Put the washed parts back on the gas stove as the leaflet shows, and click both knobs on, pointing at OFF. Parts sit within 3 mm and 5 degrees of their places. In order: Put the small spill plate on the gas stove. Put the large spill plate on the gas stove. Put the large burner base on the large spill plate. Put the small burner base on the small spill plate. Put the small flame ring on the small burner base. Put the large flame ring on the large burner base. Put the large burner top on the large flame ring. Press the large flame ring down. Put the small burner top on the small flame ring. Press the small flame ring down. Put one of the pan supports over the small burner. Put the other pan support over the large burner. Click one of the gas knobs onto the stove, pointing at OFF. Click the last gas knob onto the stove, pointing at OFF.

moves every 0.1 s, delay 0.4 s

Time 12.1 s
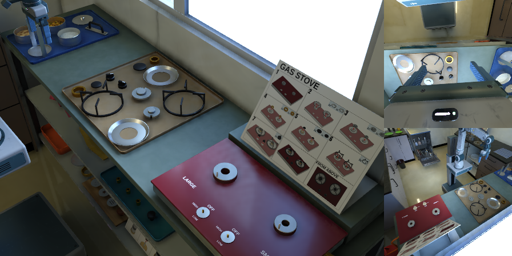C541 R359699604500600500434500575110e311626533

hold
B498500497
B494500489
B488500476
B481501463
R500500499 B475501453
B470502445
R500500499 B466502437
B463502430
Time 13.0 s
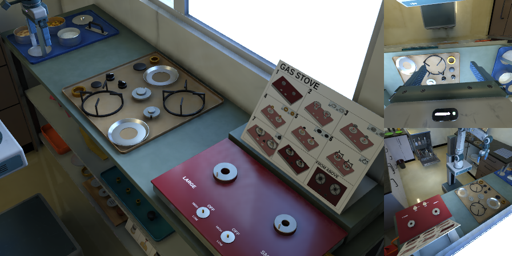C541 R361699598500600500439500579110e308626529

R500499499 B460503426
B458503422
B457503420
R500500500 B457503421
B458503422
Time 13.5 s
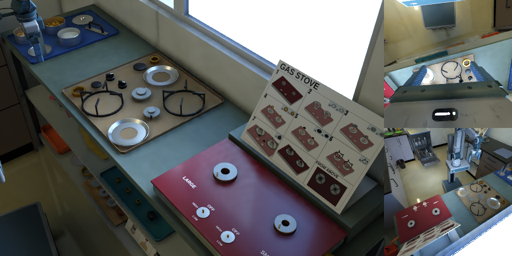C541 R362699570500600500459500591110e295626516

B460503426
B463503432
B467503439
B472502448
B477502459
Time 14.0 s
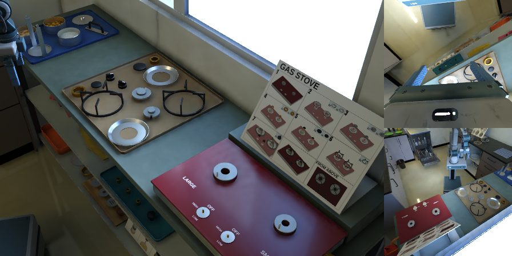C541 R356699541500600500484500599110e279626507

R501500501 B482501470
B488501480
R500500501 B495501490
B504501491
B515501482
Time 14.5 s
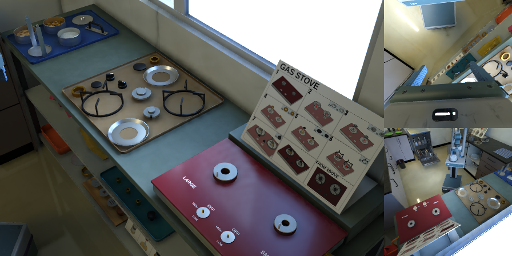C541 R346699520500600500505500600110e263626502

B527500465
B539499447
R502501499 B549497434
B556496427
R501500498 B561495422
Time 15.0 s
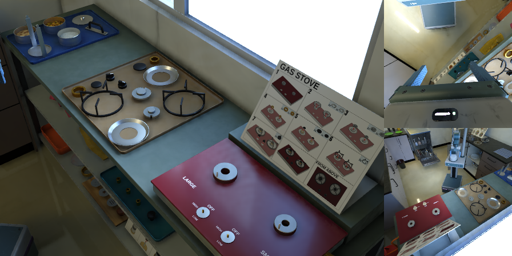C541 R348699516501600500509500600110e262626501

B563495421
R500500499 B563495421
B561495424
B556495431
B549496441
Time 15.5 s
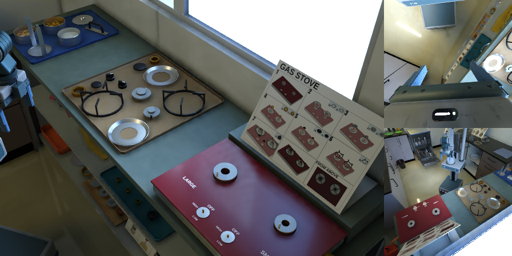C541 R376699485500600500532500595110e287626493

B539497455
B528498470
R499499502 B515498484
B506498497
B503498507
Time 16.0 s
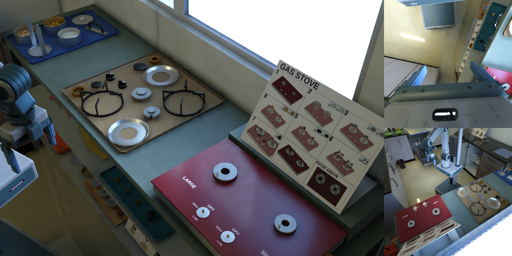C541 R397699447500600500555500583110e314626476

B505499516
B509499524
R501501501 B513499532
B517499540
B521499550
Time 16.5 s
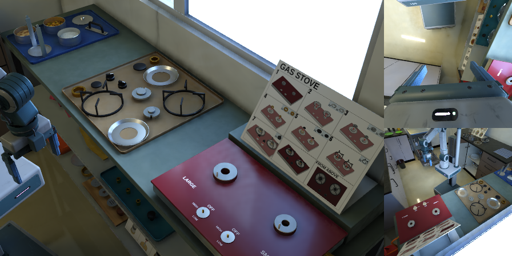C541 R401699441500600500558500582110e320626471

B523500559
B526500568
R500499501 B528501574
B530501580
B532502586
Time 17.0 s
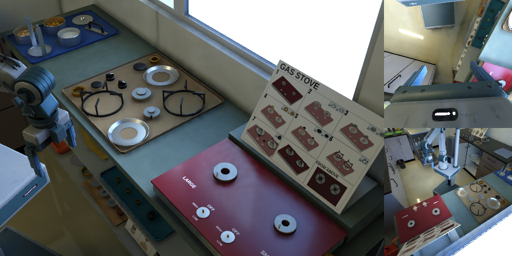C541 R412699448500600500548500588110e327626469

B534503590
B535503593
B536504593
B537504593
B538504593
